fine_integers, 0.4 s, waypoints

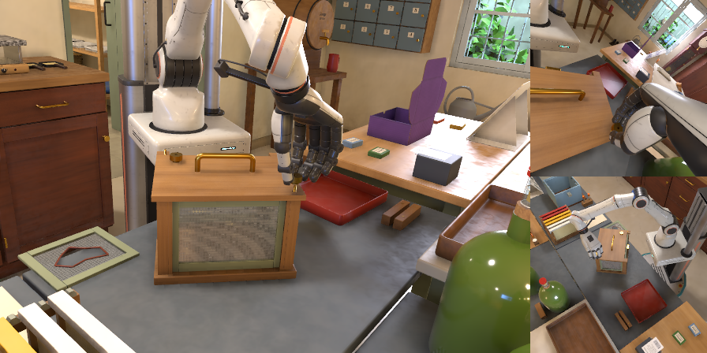R 612 44 963, 0 2 -100, -48 88 2, 18, tips 21 48 176, 30 86 177, 6 89 178, -18 84 173, -39 87 155. Base. Camera 1278 -424 1282, -79 48 -38, 49 87 8
61240,4428,96266,-7691,30415,297,1793,2093,4843,17564,2980,8632,17714,585,8901,17801,-1761,8362,17301,-3941,8680,15474,0,0,0

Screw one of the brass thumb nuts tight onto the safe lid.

61172,4217,95612,-7707,30436,291,331,2093,5643,17364,2980,8232,17614,603,8157,17528,-1762,8404,17305,-3935,8677,15476,-3,-9,-1
